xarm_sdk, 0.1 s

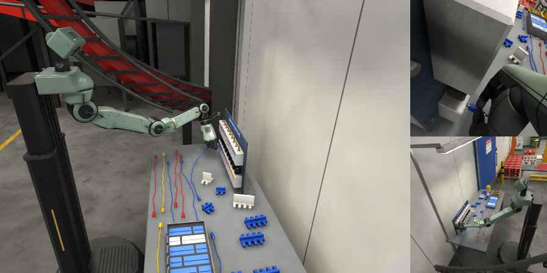R 786 207 59, 26 16 -95, -9 -98 -18, 0, tips 22 43 129, 24 67 132, 8 53 77, -14 52 68. Base. Camera 387 -1327 885, 19 88 -43, 98 -21 1
arm.set_servo_cartesian([786.4, 206.6, 59.4, -169.0, -14.0, -7.9])
arm.set_gripper_position(0)
arm.move_thumb(21.6, 42.7, 128.8)
arm.move_index(24.4, 67.5, 132.0)
arm.move_middle(8.0, 53.3, 77.1)
arm.move_ring(-14.0, 51.7, 68.2)
base.move(0.0, 0.0, 0.0)

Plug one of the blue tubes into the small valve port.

arm.set_servo_cartesian([790.9, 207.3, 59.3, -169.0, -14.1, -7.7])
arm.move_thumb(26.6, 65.7, 114.8)
arm.move_index(30.3, 43.5, 114.0)
arm.move_middle(7.9, 53.8, 76.6)
arm.move_ring(-14.2, 51.8, 67.7)
base.move(0.2, 0.0, 0.0)
